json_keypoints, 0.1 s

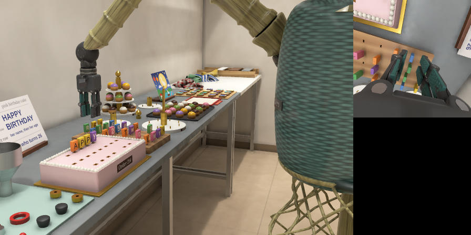R 805 -425 136, 1 1 -100, 90 -43 0, 34. Base. Camera 542 972 447, -5 -97 -23, -100 6 0
{"arm": {"points": [803.8, -425.6, 256.4, 780.0, -413.0, 136.3, 829.1, -436.3, 136.4]}, "base": [0.0, 0.0, 0.000]}

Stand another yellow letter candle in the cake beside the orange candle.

{"arm": {"points": [803.2, -477.8, 253.8, 779.3, -466.4, 133.7, 828.2, -490.1, 134.0]}, "base": [0.2, 0.0, 0.000]}
